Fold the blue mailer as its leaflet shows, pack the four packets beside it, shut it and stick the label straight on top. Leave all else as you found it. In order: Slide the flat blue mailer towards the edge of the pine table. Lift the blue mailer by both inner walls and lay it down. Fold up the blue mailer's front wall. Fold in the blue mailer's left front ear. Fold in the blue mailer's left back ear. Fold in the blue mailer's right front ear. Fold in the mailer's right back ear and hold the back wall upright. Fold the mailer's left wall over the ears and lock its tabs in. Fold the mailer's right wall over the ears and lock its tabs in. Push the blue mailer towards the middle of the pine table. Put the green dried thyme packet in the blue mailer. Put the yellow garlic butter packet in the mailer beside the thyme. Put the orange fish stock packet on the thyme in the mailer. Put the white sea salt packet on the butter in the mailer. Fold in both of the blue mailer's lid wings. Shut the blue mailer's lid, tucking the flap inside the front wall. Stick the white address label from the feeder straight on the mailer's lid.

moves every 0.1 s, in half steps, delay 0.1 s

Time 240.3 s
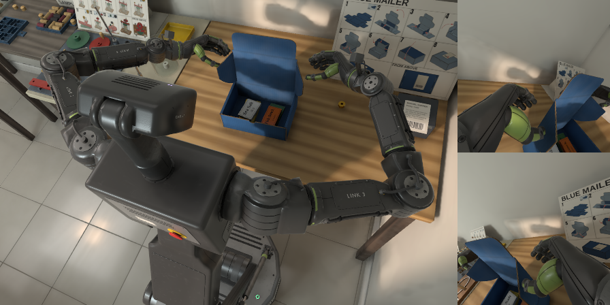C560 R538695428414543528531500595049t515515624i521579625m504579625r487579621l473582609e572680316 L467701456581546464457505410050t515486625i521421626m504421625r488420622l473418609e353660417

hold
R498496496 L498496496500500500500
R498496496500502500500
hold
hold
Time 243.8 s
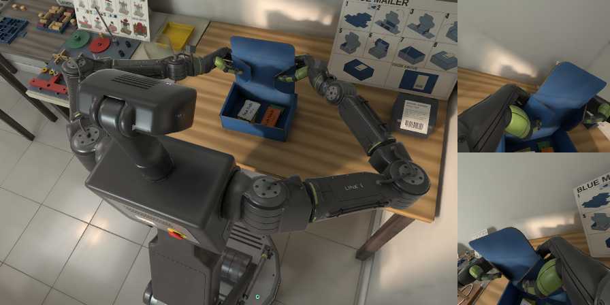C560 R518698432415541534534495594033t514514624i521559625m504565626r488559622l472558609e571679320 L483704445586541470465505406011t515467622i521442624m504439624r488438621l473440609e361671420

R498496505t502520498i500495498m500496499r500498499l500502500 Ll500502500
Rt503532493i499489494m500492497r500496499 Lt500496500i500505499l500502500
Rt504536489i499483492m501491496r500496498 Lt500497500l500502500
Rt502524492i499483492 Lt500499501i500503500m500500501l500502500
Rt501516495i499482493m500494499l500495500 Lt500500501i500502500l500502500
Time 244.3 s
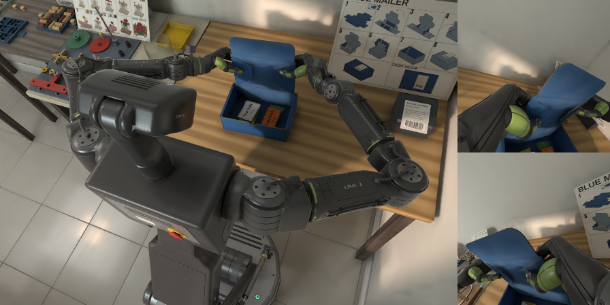C560 R517698433415541534535495594009t515532622i520553623m504559624r488557621l473559609e571680321 L483703445586541470465505406006t515465622i521445624m504442624r488439621l473442609e361671420

Rt500508498i500485495m500497501r500501501l500494500 Lt500501501r500499500l500502500
Rt500503500i500488497m500500502r500502501 Li500502500m500501500l500503500
R497496497t500507498i498487495m500499500r500501501
R497496497t500511497r500499500 Lt500498499
Rt501516494i498487493m500498499 Lm500501500
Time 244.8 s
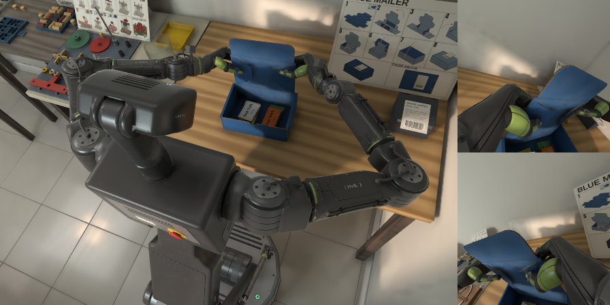C560 R518698433415541534535495594006t515531623i521550625m504554623r488556621l473553609e571679321 L483703445586541470465505406008t515468624i521446624m504443624r488438621l473446609e361671420

Rt501519493i497485492m500498499r500498499 Lr500499500
Rt502522491i498483491m500497499r500498499 Lt500499500
Rt502515495i501485493m500498499r500499500
Rt501517494 Li500500501
Rt501516494i499484492 Lt500499500m500500501r500499500e499514498
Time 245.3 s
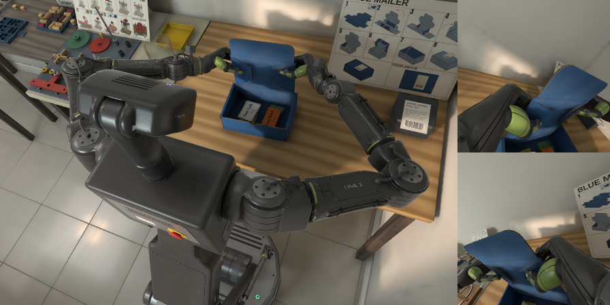C560 R518698433415541534535495594003t515533622i522550624m504552622r488554620l473553609e571679321 L483703445586541470465505406008t515468624i521446625m504444624r488438621l473447609e361671420

Rt502513496i503485493
Le498528494
Rt501517495i500482493m500495499r500499500l500496500 Lr500499500
Lt501499500e497532493
Rt502520494i501480492m500494499 L500498500501500497500e499538492
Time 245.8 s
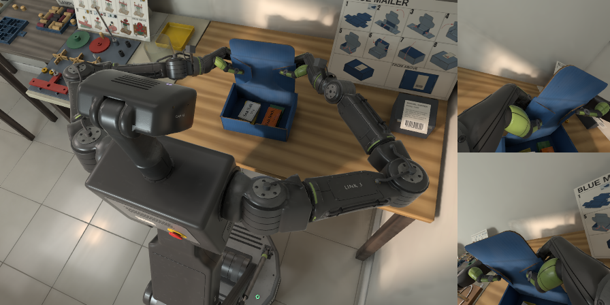C560 R518697433415541534535495594004t514532623i518550624m504552622r488554620l472552609e571679321 L483704445586541470465504406010t515469624i521445626m504444625r488436621l473447609e360675419

Rt503524491i500480490m501494498r500499500 Lr500499500e502544490
Rt503528489i499479489m501494497r500498499l501498499 Le502544488
Rt503530488i498479489 Li500492500m500494500r500501500l500492500
Rt503530487
Rl500499500 Lt500498500l500494500
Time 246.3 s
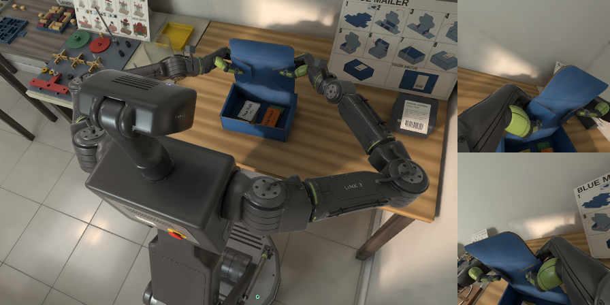C560 R518697433415541534535495594003t514531624i521548625m505550623r488552620l473550609e571679321 L483704445586540470465505407011t515470625i521445626m504443625r488435621l473445609e360685416

Lt500497500l499494500
hold
Rt502532486i497478488m500493496l500498499 Lt501502499i500495500m500495500r500496501l500492500
Rt503533484i497477487r500499500 L497498499500498500500t501517499i500483500m500484500r500488501l500484500
Rt503534484m500492495 L495498498500496500500t501525498i500479500m500480500r500481501l500482500
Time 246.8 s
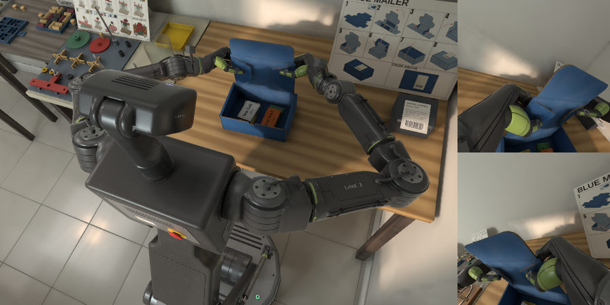C560 R518697433415541534535495594003t515532623i521549625m505550623r488552620l473550609e571679321 L483704445586540470465505407018t515470625i521437626m504437625r488436621l472435609e360685416

Ri497476487 L492498497500496500500t501525498m500483500l500486500
L490496496t500518498r500489499
L486498493l500496500
L482498492t501504500l500497500
Rt502527489i498480489m501494496l501499500 L478498494t500499501
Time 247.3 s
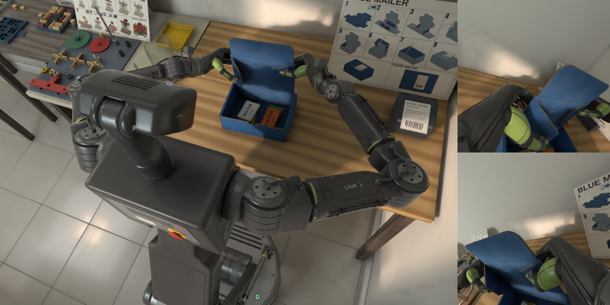C560 R518697433415541534535495594002t514532623i521549625m504550623r488551620l472549609e571679321 L481703445587541472467505406069t515500622i521416626m504416625r487416622l473415609e358686415

L475498497t500496501
Rt502530487i497478488m500493496l501498499 L476498499t500492501
Rt502529488i498479489m500493496 L474498504t500491501
Rt501525491i498481491m500494497 L474498506
Rt501523491i498482491m501495497l500499500 L474498511
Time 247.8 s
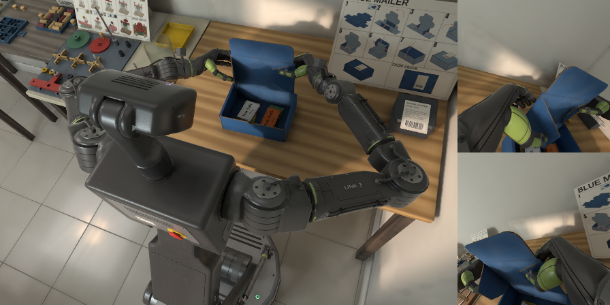C560 R518697433415541534535495594003t514532623i521549625m504550623r488551620l473549609e571679321 L475704444587540472467505406064t515495624i521416626m504415625r487415621l473413609e352684413

L475498513
L475496517
L471492514
L470480510501500502500
L488440498506498510500
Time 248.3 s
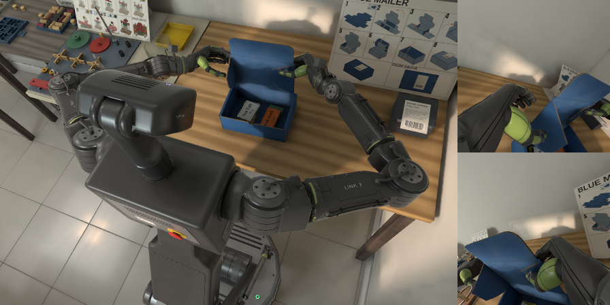C560 R518697433415541534535495594003t514531623i520549625m504550623r488551620l473549609e571679321 L469703448587540472467505406060t515491624i521416626m504415625r487415621l473413609e348677412

Rt501527489i498481490m500494496l501498499 L512400488513498521500
Rt501525491i498482491m500495497 L533386480514498524500
Rt500523492i498483492 L547392478514498524500
L563400478514498523500
Rl500499500 L576408479513498521500e584436541
